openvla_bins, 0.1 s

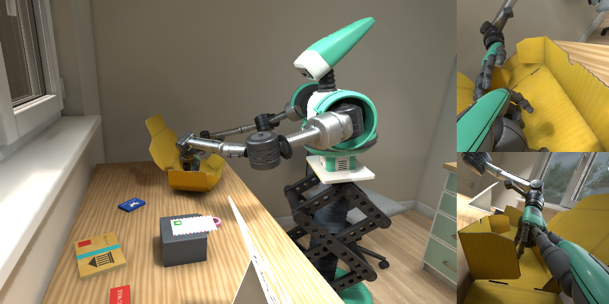R -138 72 1307, 2 93 -36, -34 -33 -88, 30, tips 56 103 75, 26 144 97, 4 154 102, -18 145 97, -40 123 84. L -141 117 1176, -4 95 31, -5 31 -95, 40, tips 15 -10 124, 15 -86 125, 6 -44 73, -10 -41 64, -22 -39 59. Base. Camera 495, 5 -95 -31

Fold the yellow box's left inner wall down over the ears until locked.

132 128 127 128 131 123 81 128 128 128 128 128 128 128 128 128 128 128 128 128 127 130 128 128 128 128 128 128 129 128 128 128 128 128 128 128 128 128 128 128 128 128 128 128 128 128 128
